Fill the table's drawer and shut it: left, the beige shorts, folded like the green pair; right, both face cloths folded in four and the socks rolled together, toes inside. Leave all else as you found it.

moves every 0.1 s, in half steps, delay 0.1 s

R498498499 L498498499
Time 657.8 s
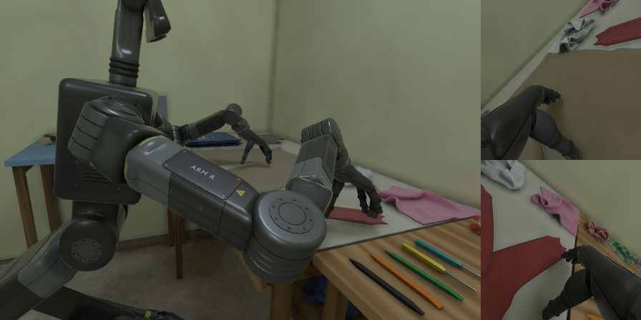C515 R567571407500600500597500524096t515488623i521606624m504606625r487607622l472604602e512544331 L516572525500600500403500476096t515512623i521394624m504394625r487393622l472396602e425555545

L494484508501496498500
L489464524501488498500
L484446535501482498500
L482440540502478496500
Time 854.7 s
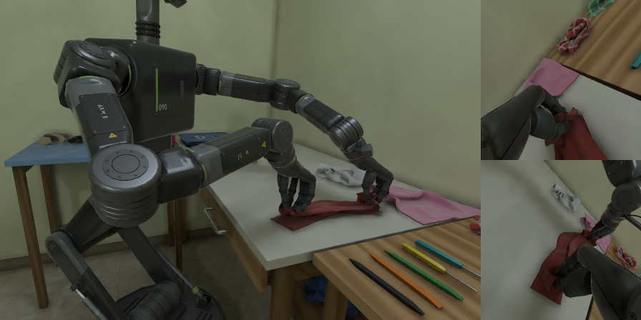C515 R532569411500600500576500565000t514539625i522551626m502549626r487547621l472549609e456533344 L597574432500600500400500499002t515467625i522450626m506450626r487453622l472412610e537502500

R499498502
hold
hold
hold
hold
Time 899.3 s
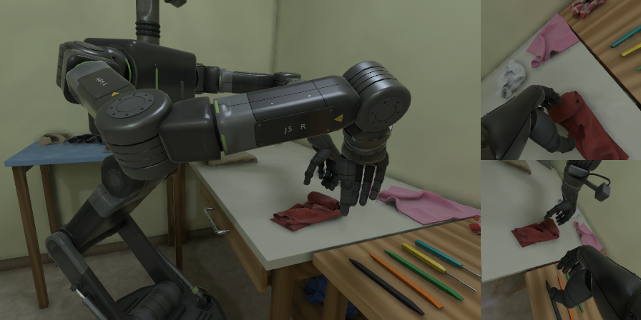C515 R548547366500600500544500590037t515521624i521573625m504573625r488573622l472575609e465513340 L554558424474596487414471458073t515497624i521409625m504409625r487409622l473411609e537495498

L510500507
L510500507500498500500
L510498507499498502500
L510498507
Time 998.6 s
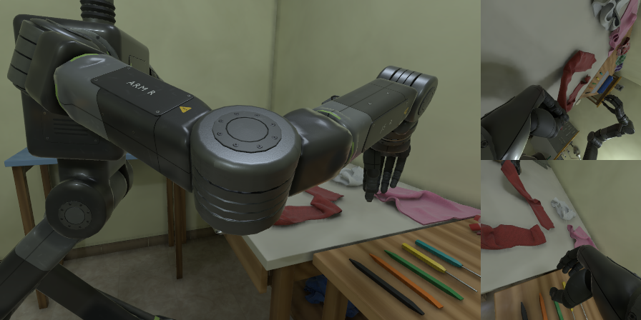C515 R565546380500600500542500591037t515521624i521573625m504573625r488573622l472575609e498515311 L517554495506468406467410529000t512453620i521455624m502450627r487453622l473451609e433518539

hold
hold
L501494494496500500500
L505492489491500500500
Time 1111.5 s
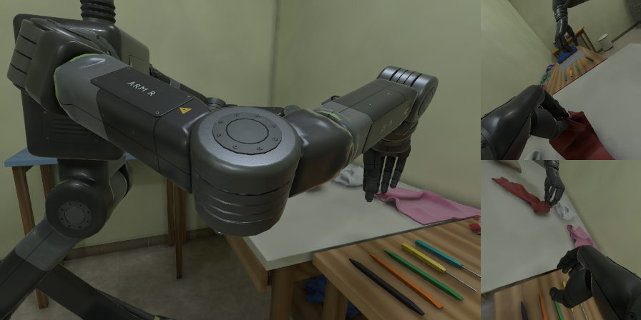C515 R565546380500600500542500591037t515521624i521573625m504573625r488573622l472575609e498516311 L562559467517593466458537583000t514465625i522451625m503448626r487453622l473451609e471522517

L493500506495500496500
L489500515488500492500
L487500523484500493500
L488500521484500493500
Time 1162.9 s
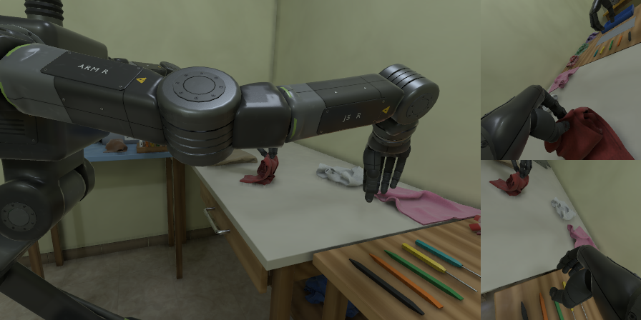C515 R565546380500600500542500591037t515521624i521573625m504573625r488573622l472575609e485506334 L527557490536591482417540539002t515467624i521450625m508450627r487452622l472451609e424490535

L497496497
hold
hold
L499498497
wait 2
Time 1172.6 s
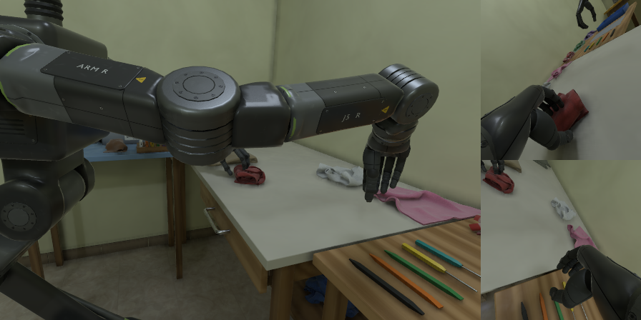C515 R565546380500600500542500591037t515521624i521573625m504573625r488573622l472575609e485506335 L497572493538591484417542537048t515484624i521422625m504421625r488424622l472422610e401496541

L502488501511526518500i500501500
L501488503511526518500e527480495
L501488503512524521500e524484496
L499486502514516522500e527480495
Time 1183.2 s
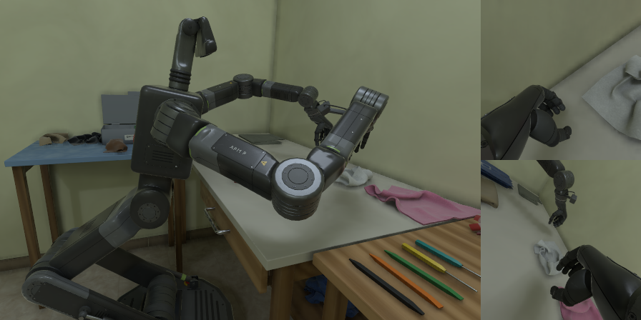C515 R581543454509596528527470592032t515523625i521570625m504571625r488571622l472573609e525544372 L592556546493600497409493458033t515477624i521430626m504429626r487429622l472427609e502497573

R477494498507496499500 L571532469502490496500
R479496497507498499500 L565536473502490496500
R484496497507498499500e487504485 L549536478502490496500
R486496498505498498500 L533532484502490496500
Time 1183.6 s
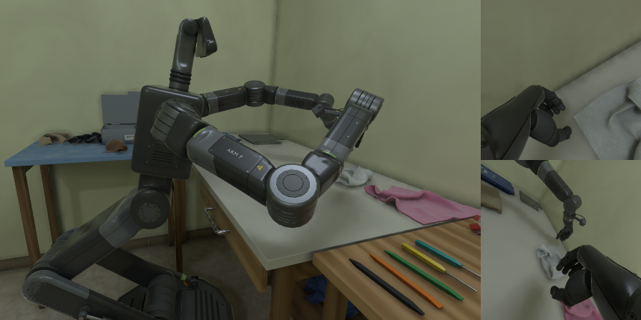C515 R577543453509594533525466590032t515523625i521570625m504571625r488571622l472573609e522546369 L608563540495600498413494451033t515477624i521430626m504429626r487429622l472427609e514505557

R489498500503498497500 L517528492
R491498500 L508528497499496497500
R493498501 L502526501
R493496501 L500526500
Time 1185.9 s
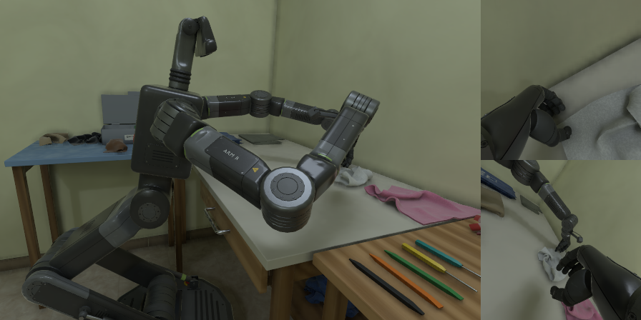C515 R574542453510593536524463590032t515523625i521570625m504571625r488571622l472573609e520546366 L613577538496600497415496447033t515477624i521430626m504429626r487429622l472427609e518514549

L496508500
hold
L497506503
hold
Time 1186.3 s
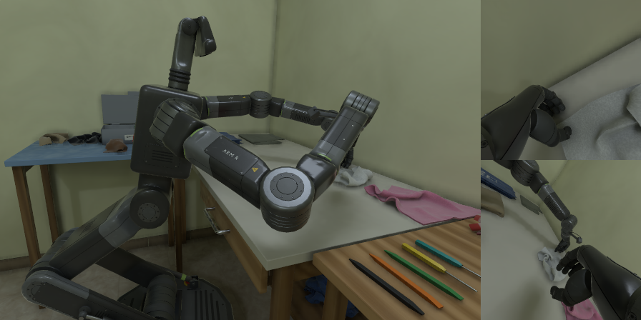C515 R574542453510593536524462590032t515523625i521570625m504571625r488571622l472573609e520546366 L613577538497600497415496447033t515477624i521429626m504429626r487429622l472427609e518515548

hold
Lt500499500
L496504500
hold
Lm500500499
Li501500500
Lt501499500
Lm500500501
Lt500495500i500505500m500504501r500505500l500505500
hold
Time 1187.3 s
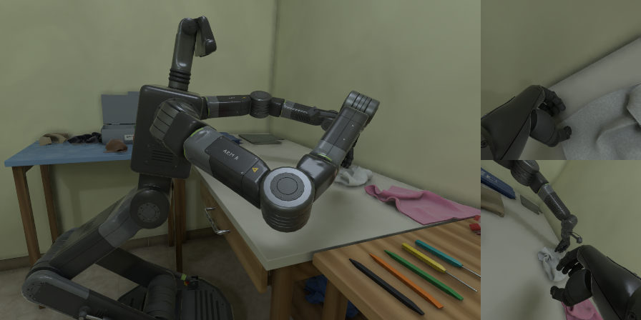C515 R574542453510593536524463590032t515523625i521570625m504571625r488571622l472573609e520546366 L613577538497600497415496447032t515477624i522430625m504429625r487429622l472427609e518515548

Lt500495500i499506500m500505500r500505500l500505500
Lt500495500i500506500m500506500r500505500l500506500
Lt500495500i500506500m500506500r500505500l500506500
Lt500494500i500506500m500506500r500505500l500506500
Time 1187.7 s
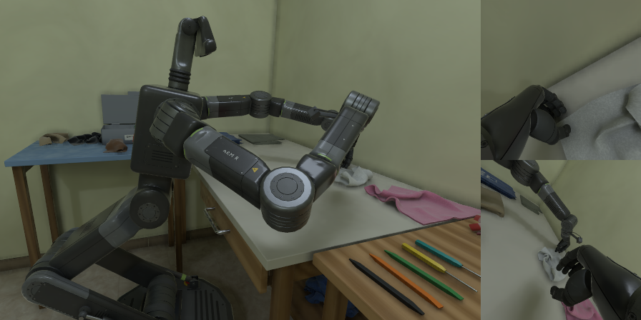C515 R574542453510593536524463590032t515523625i521570625m504571625r488571622l472573609e520546366 L613577538496600497415496447021t514473625i521438626m504437626r487436622l472435609e518515548

Lt501494500i500506500m500506500r500505500l500506500
Lt501493500i500506500m500506500r500505500l500506500
Lt501493500i500506500m500506500r500505500l501506500
Lt500492499i500507499m500506499r500505500l501506500
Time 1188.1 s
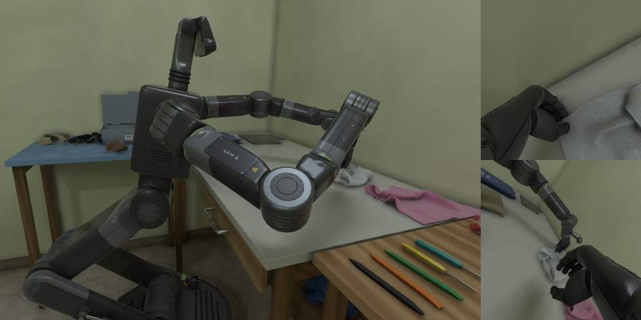C515 R574542453510593536524463590032t515523625i521570625m504571625r488571622l472573609e520546366 L613577538496600497415495447009t515468625i521445626m504444626r487443622l472443610e518515548

Lt500491499i500507499m500506499r500505500l500506500
L495504502t500497499i500506499m500506500r500505500l500506500
L493504501m500505500r500505500
L491506500t502483495i499506498m500504498r500505500
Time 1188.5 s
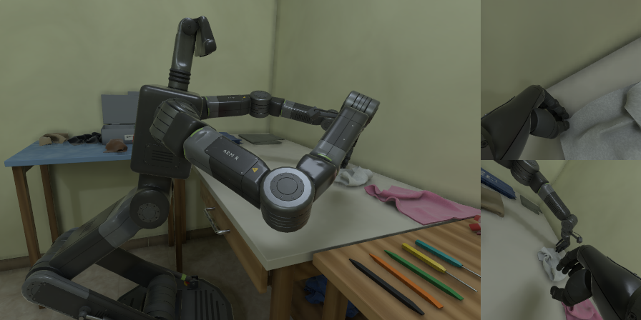C515 R574542453510593536524463590032t515523625i521570625m504571625r488571622l472573609e520546366 L613577538497600497415496447000t515466625i522452625m504450626r487449622l472450610e518514549

L492504499t503471489i498510495m501506495
L490504498t504463483i498514493m501509494
L492504499
L492504499i499517492
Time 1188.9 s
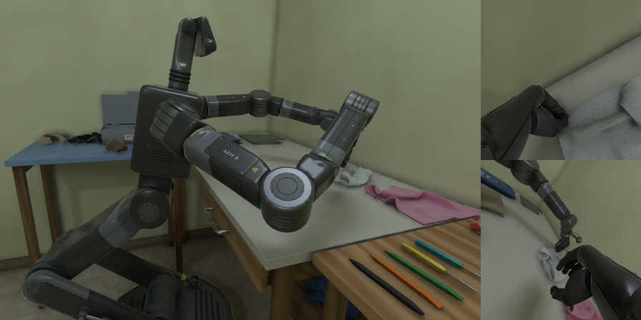C515 R574542453510593536524462590032t515523625i521570625m504571625r488571622l472573609e520546366 L612577537497600497415496447000t515459624i520452625m504449626r487453622l472451610e518514550

L492504499
L492504499
L492504499
L490504498
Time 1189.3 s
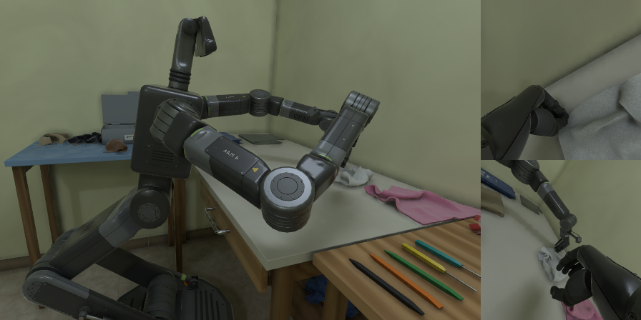C515 R574542453510593536524463590032t515523625i521570625m504571625r488571622l472573609e520546366 L611577537497600497415496447000t515458624i521451625m504450625r487453622l472451610e517513551

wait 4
L496506500
hold
hold
hold
L492484499
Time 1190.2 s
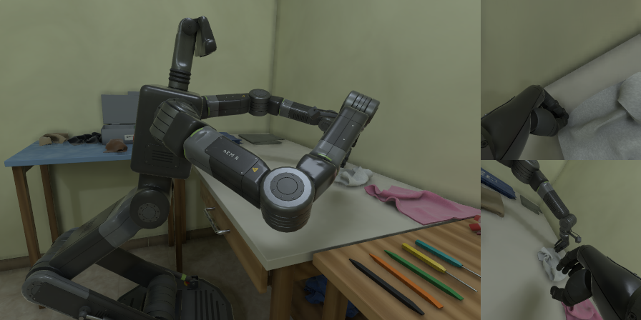C515 R574542453510593536524463590032t515523625i521570625m504571625r488571622l472573609e520546366 L611577536497600497416496447000t515458624i521451625m504450625r487453622l472451610e517513551

L485470495
L481460494
L480456495
L482454496
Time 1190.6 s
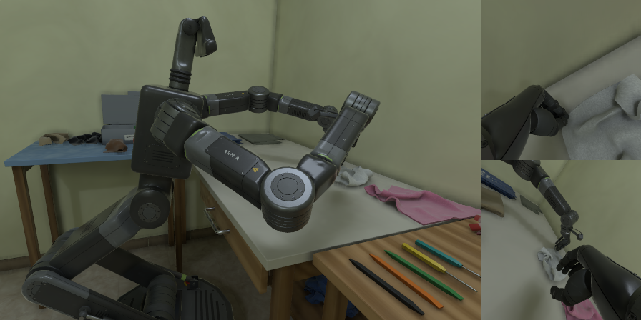C515 R574542453510593536524463590032t515523625i521570625m504571625r488571622l472573609e520546366 L608572535497600497415496447000t515457624i521451625m504450625r487453622l472451610e516509553

L485454495
L485458495
L485458495
L488472497
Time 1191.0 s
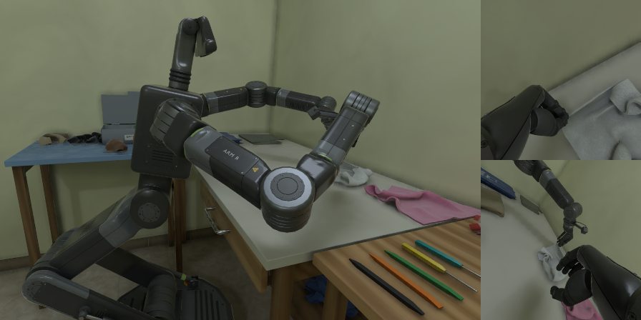C515 R574542453510593536524463590032t515523625i521570625m504571625r488571622l472573609e520546366 L605563534497600498415496447000t515457624i521451625m504450625r487453622l472451610e514504556

Le501490494
hold
hold
hold
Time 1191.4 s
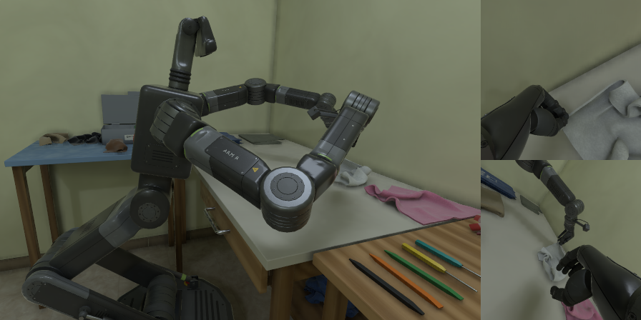C515 R574542453510593536524463590032t515523625i521570625m504571625r488571622l472573609e520546366 L605561533496600497415496447000t515457624i521451625m504450625r487453622l472451610e513501556

hold
L488474497504502495500
L476448494508506488500
L470434493510506483500
L469438495507506484500
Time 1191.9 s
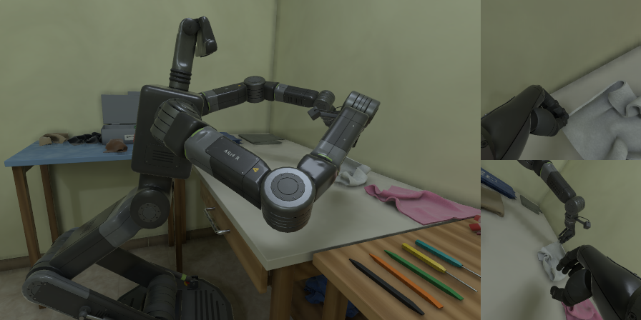C515 R575543453510593536524463590032t515523625i521570625m504571625r488571622l472573609e520546366 L603556533500600500414500448000t515457624i521451625m504450625r487453622l472451610e511498558

L474438495507506485500
R499498502 L474438495509506484500e473460516
L475438493509506484500e476460509
L475438493509506484500e474462510
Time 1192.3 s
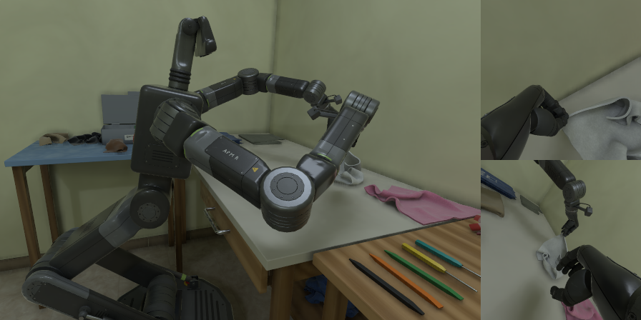C515 R574542453510593536524463590032t515523625i521570625m504571625r488571622l472573609e520546366 L598543532512599506413514452000t515457624i521451625m504450625r487453622l472451610e505490563

L474440495508504486500
L476440496507504484500
L476440496507506484500
L476440496509506484500
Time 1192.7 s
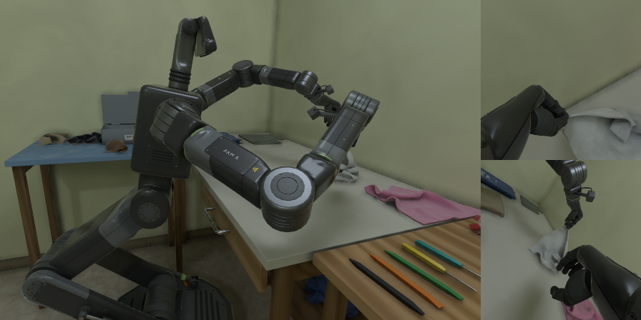C515 R574542453510593536524463590032t515523625i521570625m504571625r488571622l472573609e520546366 L594531530524596512414527457000t515457623i521451625m504450625r487453622l472451610e500482565

L477440496508506488500
L479440497505504489500e476474504
L478440499503504488500e476474504
L477438498505504489500
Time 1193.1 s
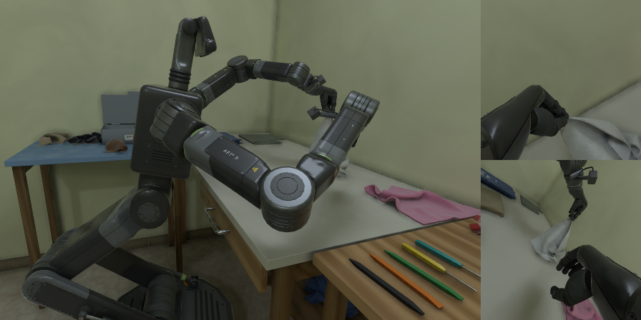C515 R574542453510593536524463590032t515523625i521570625m504571625r488571622l472573609e520546366 L590519530534593516415537462000t515457623i521451625m504450625r487453622l472451610e495477568

L478440501505504489500
L479440502505504489500
L479442502503504488500
L479442502503504488500e473480507
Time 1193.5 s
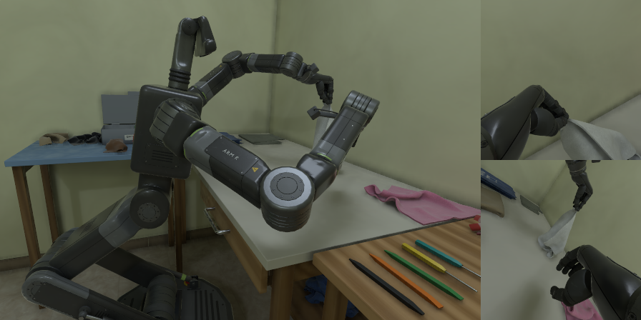C515 R574542453510593536524463590032t515523625i521570625m504571625r488571622l472573609e520546366 L586506529541589518418545466000t514457623i521451625m504450625r487453622l472451610e489473569

L479440503505504489500
L479440503505504489500
L480442504505504489500
L482446505505504489500
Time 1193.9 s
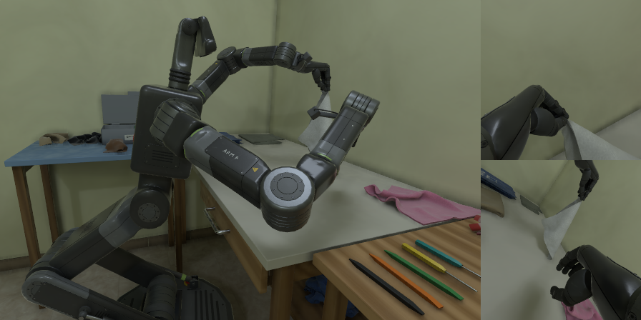C515 R574542453510593536524463590032t515523625i521570625m504571625r488571622l472573609e520546366 L582494530549585519421553470000t514456623i521451625m504451625r487453622l472451610e484469571

L488464503
hold
hold
hold
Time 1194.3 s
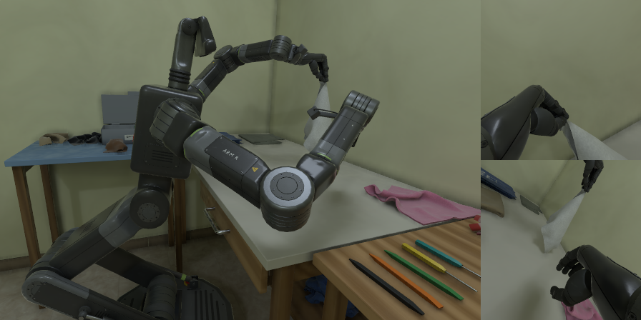C515 R574542453510593536524463590032t515523625i521570625m504571625r488571622l472573609e520546366 L580487530553582520423557472000t514456623i521451625m504452625r487453622l472451610e481468572

hold
hold
hold
hold
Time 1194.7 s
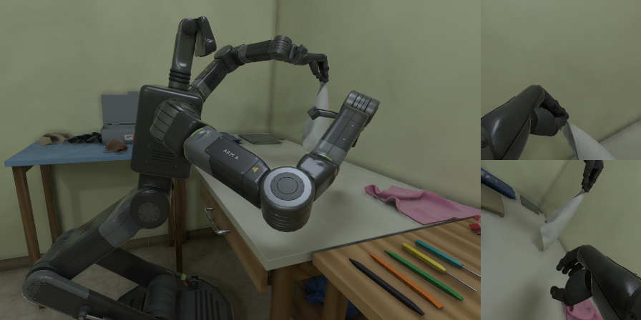C515 R574542453510593536524463590032t515523625i521570625m504571625r488571622l472573609e520546366 L580487530553582520423557472000t514456623i521451625m504452625r487453622l472451610e481468572

hold
hold
hold
hold
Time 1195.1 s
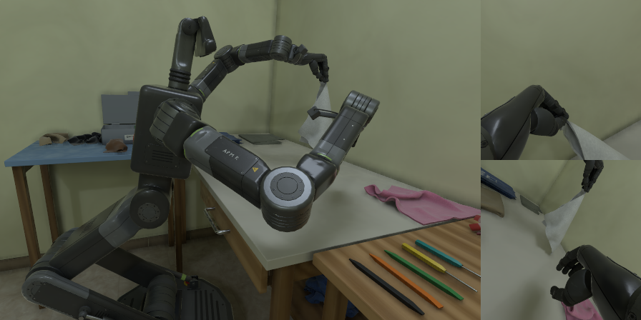C515 R574542453510593536524463590032t515523625i521570625m504571625r488571622l472573609e520546366 L580487530553582520423557472000t514455623i521451625m504452625r487453622l472451610e481468572

hold
hold
hold
hold
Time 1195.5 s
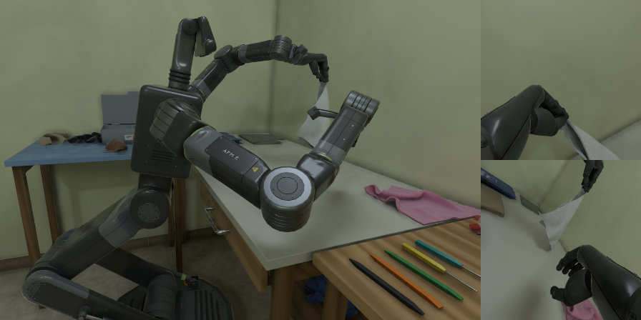C515 R574542453510593536524463590032t515523625i521570625m504571625r488571622l472573609e520546366 L580487530553582520423557472000t514455623i521451625m504452625r487453622l472451610e481468572

hold
hold
hold
hold
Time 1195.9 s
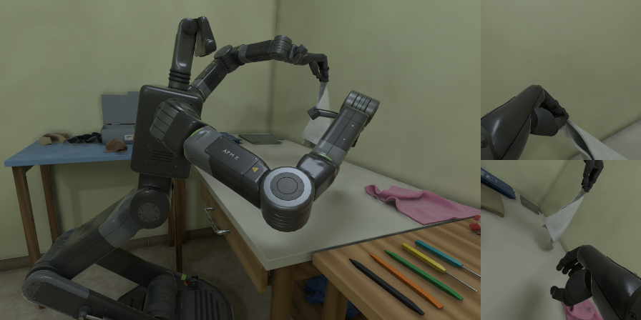C515 R574542453510593536524463590032t515523625i521570625m504571625r488571622l472573609e520546366 L580487530553582520423557472000t514455623i521451625m504452625r487453622l472451610e481468572

hold
hold
hold
hold
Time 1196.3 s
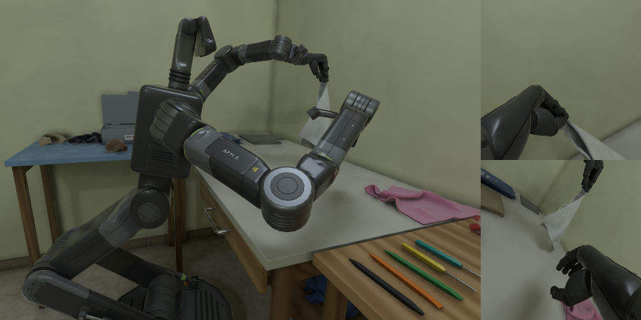C515 R574542453510593536524463590032t515523625i521570625m504571625r488571622l472573609e520546366 L580487530553582520423557472000t514455623i521451625m504452625r487453622l472451610e481468572

hold
hold
hold
hold
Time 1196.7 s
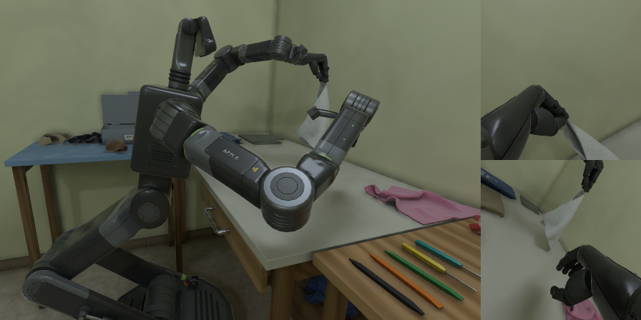C515 R574542453510593536524463590032t515523625i521570625m504571625r488571622l472573609e520546366 L580487530553582520423557472000t514455623i521451625m504452625r487453622l472451610e481468572

hold
hold
hold
hold
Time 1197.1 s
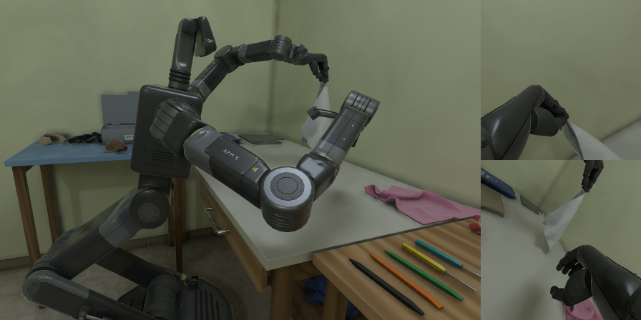C515 R574542453510593536524463590032t515523625i521570625m504571625r488571622l472573609e520546366 L580487530553582520423557472000t514455623i521451625m504452625r487453622l472451610e481468572

hold
hold
hold
hold
